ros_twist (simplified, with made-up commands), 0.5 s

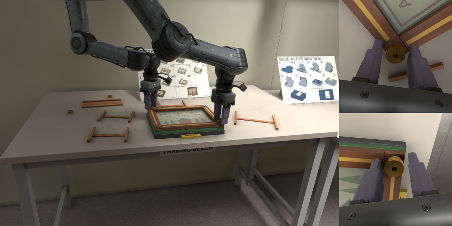R 487 -299 63, 0 -1 -100, 1 -100 1, 37. L 286 -31 63, 0 0 -100, -87 -50 0, 38. Base. Camera -173 -1092 485, 43 82 -37, 89 -46 3

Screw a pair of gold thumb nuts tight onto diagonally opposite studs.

right_twist: {linear: {x: -0.001, y: 0.001, z: 0.000}, angular: {x: 0.00, y: -0.01, z: -0.02}}
right_gripper: {position: 0.000}
left_twist: {linear: {x: 0.000, y: 0.000, z: 0.000}, angular: {x: 0.00, y: 0.00, z: -0.03}}
left_gripper: {position: 0.000}
cmd_vel: {linear: {x: 0.000, y: 0.000}, angular: {z: 0.000}}
